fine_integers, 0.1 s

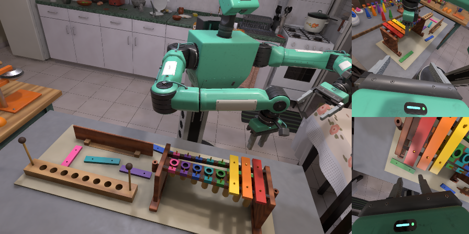R 596 -77 251, 0 -1 -100, 9 -100 1, 44. L 544 188 358, 6 -81 -58, -100 -7 0, 110. Base. Camera 1070 -603 811, -75 29 -60, 29 95 10
59615,-7674,25108,31277,1367,4,4377,54379,18783,35789,17212,-16005,8792,11000,0,0,0

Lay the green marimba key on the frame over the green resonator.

58416,-5534,22452,31130,3958,-62,4377,54401,18798,35757,17230,-16011,8771,11000,0,7,3
